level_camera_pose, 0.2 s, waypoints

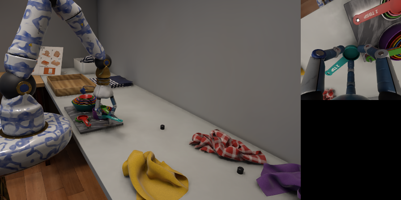R -207 407 946, -2 100 -2, 34 3 94, 37, tips 0 -25 146, 23 13 146, -24 14 146. Base. Camera 503, 1 33 95, 100 -4 0
R448602486498600498534503594037t500500500i500500500m500500500 B500500500

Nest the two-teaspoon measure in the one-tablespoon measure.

R436602495499600499549502587022t500510496i487493494m514492494
